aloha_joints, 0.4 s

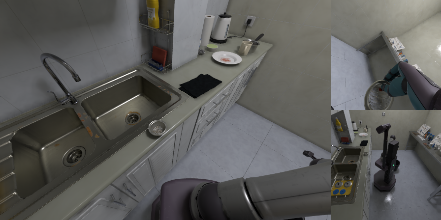R joints 83 48 12 95 47 -40 -58, 149 -649 698, -32 -45 -83, 13 -89 43, 0, tips 13 39 125, 19 49 122, 4 51 122, -10 40 66, -21 39 59. Torso joints 451. Base. Head 2 48. Camera 19 154 1335, 67 2 -74, 4 -100 0
[1.446, 0.833, 0.202, 1.659, 0.812, -0.690, -1.020, 0.00, 0.013, 0.039, 0.125, 0.019, 0.049, 0.122, 0.004, 0.051, 0.122, -0.010, 0.040, 0.066, -0.021, 0.039, 0.059, 0.451, 0.000, 0.000, 0.000, 0.036, 0.839]

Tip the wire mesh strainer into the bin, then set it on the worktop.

[1.425, 0.746, 0.164, 1.747, 0.647, -0.567, -1.163, 0.00, 0.019, 0.056, 0.119, 0.019, 0.040, 0.117, 0.004, 0.047, 0.120, -0.010, 0.040, 0.066, -0.021, 0.039, 0.059, 0.451, 0.000, 0.000, 0.000, 0.035, 0.839]
